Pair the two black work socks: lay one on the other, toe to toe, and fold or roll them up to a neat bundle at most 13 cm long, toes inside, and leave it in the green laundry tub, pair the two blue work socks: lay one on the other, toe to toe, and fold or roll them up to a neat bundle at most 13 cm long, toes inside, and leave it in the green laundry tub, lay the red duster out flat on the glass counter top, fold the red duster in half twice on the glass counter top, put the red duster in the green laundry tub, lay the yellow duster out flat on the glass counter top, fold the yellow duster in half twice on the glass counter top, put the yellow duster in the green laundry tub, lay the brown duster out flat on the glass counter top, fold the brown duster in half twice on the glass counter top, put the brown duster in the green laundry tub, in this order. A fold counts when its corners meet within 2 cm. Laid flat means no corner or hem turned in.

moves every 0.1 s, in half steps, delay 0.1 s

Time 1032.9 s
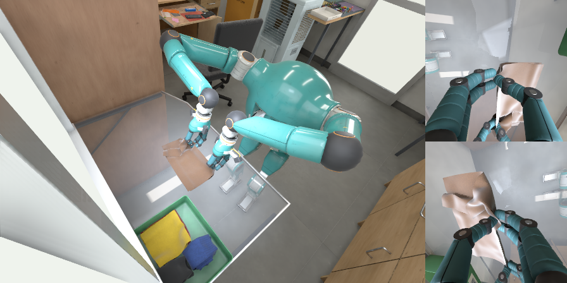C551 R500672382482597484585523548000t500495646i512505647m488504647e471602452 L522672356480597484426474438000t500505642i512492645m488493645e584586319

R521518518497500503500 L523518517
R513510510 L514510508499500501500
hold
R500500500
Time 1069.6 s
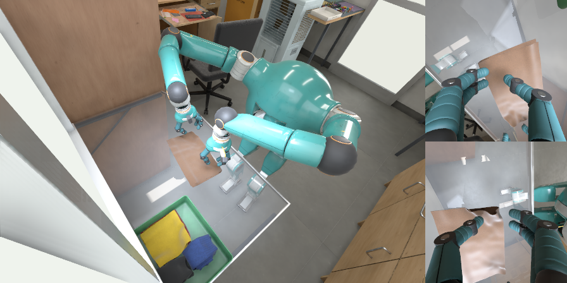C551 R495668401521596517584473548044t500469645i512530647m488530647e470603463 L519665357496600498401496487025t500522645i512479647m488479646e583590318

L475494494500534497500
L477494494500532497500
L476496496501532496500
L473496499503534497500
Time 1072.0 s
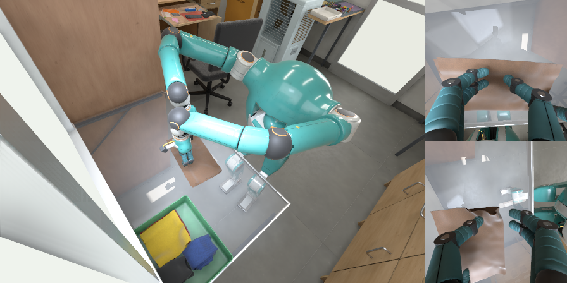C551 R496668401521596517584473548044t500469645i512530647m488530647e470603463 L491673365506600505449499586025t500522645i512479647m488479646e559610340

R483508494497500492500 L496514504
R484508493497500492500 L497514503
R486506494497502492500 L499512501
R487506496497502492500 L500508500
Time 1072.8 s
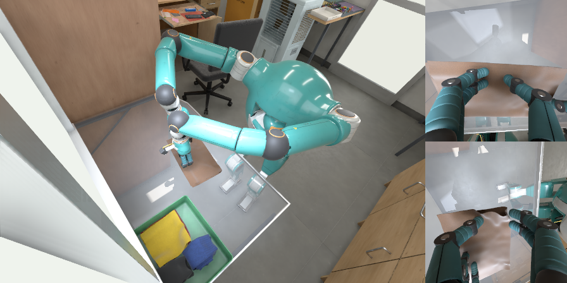C551 R491671399531594514581466547044t500469645i512530647m488530647e470606464 L490677365506600505449499586025t500522645i512480647m488479646e558612341

R499510499
R499510499 Li500498501
hold
R499502501
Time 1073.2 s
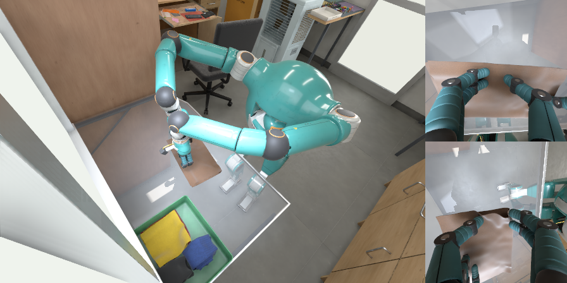C551 R490673399531594514582466547044t500469645i512530647m488530647e469607464 L490677365505600504449499586025t500522645i512481646m488479646e558612341

R504502504 Li500497502
R510502507
R514500508
R514500508 Li500496502
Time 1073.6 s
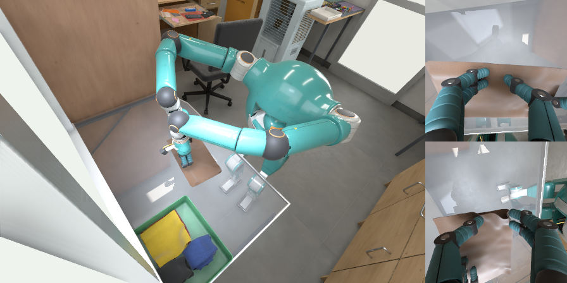C551 R491674400531594514582466547044t500469645i512530647m488530647e469607465 L490677365505600504449499586025t500522645i512481646m488479646e558612341

R513500507
R513500507
R514500508
R513502510 Li500495502
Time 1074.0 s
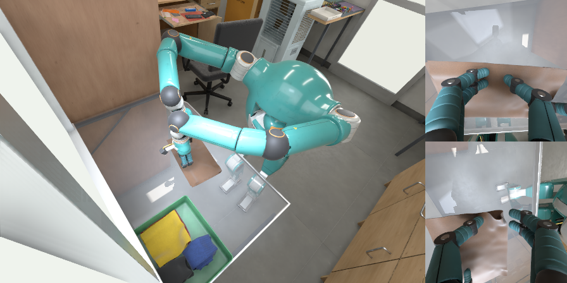C551 R495674402530594514582466547044t500469645i512530647m488530647e470607466 L490677365505600504449499586025t500522645i512480646m488479646e558612341

R513502507
R513500507 Li500495503
R513500507
R513500507
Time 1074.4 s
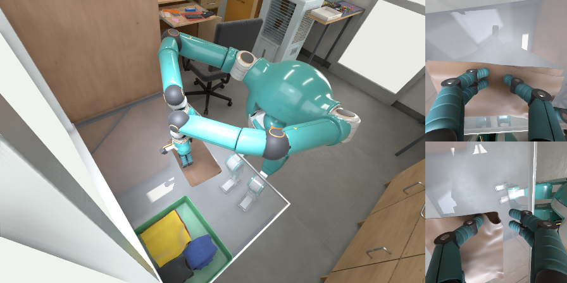C551 R498674404530594514582466547044t500469645i512530647m488530647e470607468 L490677365505600504449499586025t500522645i512480646m488479646e558612341

R513500507
R513500507e501494507 Li500495502
R513500507e501494504 Li500494502
R514500508e503492503
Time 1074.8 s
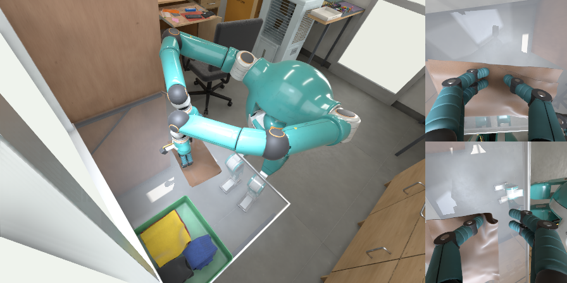C551 R501674405530594514582467547044t500469645i512530647m488530647e470606469 L490677365505600504449499586025t500522645i512480647m488479646e558612341

R514502508e501498504
R513500507e500502506
R507500504e500498506
hold
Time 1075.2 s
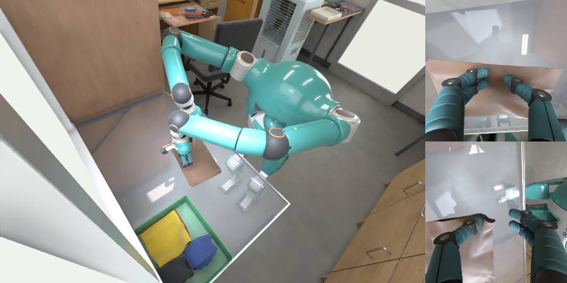C551 R504674407530594514582467547045t500468646i512530647m488530647e470606470 L490677365505600504449499586025t500522645i512480646m488479646e558612341

hold
Rt500502500 Li500493502
Li500493503
R494500497t500503500
R490500496
R490500496
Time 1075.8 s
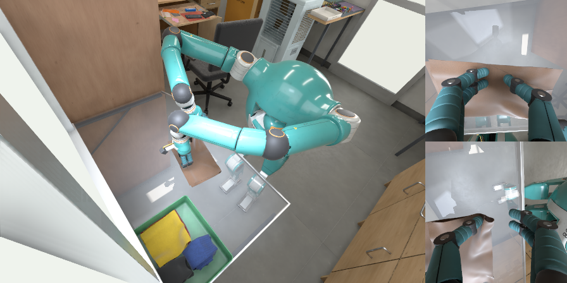C551 R503674407531594514582466547045t500468646i512530647m488530647e470606470 L490677365505600504449499586025t500522645i512480647m488479646e558612341

R490502496
R489502494
R489500494t500502499
R490500493 Li500493502
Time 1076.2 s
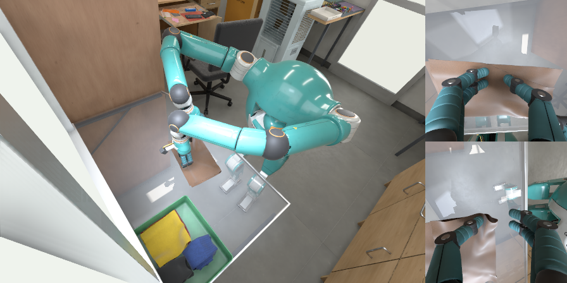C551 R501674406531594514581466547044t500469646i512530647m488530647e470606469 L490677365505600504449499586025t500522645i512480647m488479646e558612341

R490502493
R489502494
R489500494t500499500
hold
